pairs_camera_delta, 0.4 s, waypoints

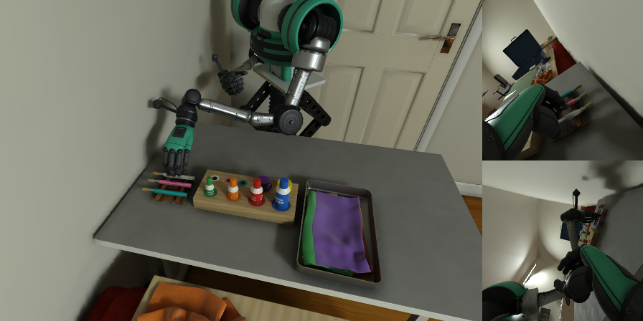R 1 -316 1112, 70 -5 -71, -54 61 -57, 18, tips 15 30 125, 21 63 125, 4 63 125, -13 63 121, -28 66 110. L -209 26 916, -12 89 44, 17 -42 89, 22, tips 15 -28 124, 21 -65 126, 4 -66 125, -12 -66 121, -27 -68 110. Base. Camera 630, 1 -79 -61

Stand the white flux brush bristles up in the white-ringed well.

R: thumb thumb_x=+0 thumb_y=+0 thumb_z=+0 index index_x=+0 index_y=+0 index_z=+0 middle middle_x=+0 middle_y=+0 middle_z=+0 ring ring_x=+0 ring_y=-1 ring_z=+0 little little_x=+0 little_y=-1 little_z=+0 | L: position x=-2 y=+20 z=+9 grip=-1 thumb thumb_x=+0 thumb_y=+0 thumb_z=+0 index index_x=+0 index_y=+0 index_z=+0 middle middle_x=+0 middle_y=+1 middle_z=+0 ring ring_x=+0 ring_y=+1 ring_z=+0 little little_x=+0 little_y=+0 little_z=+0 | base forward=+0 left=+0 turn_left=+0.0
